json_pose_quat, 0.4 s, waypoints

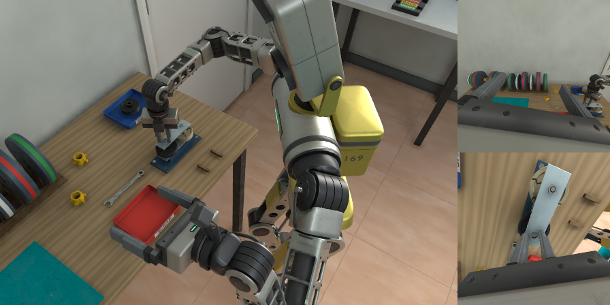R 441 -208 110, 0 0 -100, -100 8 0, 22. L 393 307 500, 84 -53 -7, -53 -81 -24, 110. Base. Camera 257 646 1069, -2 -63 -77, -100 4 0
{"right": {"position": [0.441, -0.208, 0.110], "rotation": [0.001, -0.679, 0.734, 0.002], "gripper": 0.022}, "left": {"position": [0.393, 0.307, 0.500], "rotation": [0.107, 0.672, -0.288, 0.674], "gripper": 0.110}, "base": [0.000, 0.000, 0.000]}

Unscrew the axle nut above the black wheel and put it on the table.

{"right": {"position": [0.441, -0.208, 0.109], "rotation": [0.001, -0.663, 0.748, 0.002], "gripper": 0.000}}
